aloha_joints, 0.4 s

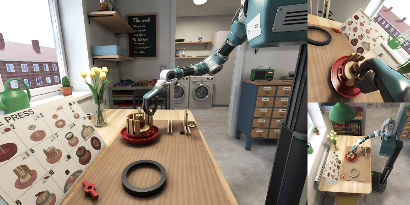R joints 31 46 -57 100 50 -43 2, 505 -98 892, 2 4 -100, 73 68 4, 4, tips 14 37 124, 24 56 125, 5 56 125, -10 43 56, -22 42 51. Torso joints 846. Base. Camera 254 612 1136, 31 -92 -24, -95 -31 -1
[0.534, 0.795, -0.987, 1.739, 0.868, -0.752, 0.039, 0.04, 0.014, 0.037, 0.124, 0.024, 0.056, 0.125, 0.005, 0.056, 0.125, -0.010, 0.043, 0.056, -0.022, 0.042, 0.051, 0.846, 0.000, 0.000, 0.000]

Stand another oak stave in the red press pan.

[0.519, 0.777, -0.995, 1.700, 0.859, -0.720, 0.022, 0.00, 0.017, 0.062, 0.113, 0.021, 0.044, 0.120, 0.006, 0.043, 0.119, -0.010, 0.043, 0.056, -0.022, 0.042, 0.051, 0.846, 0.000, 0.000, 0.000]
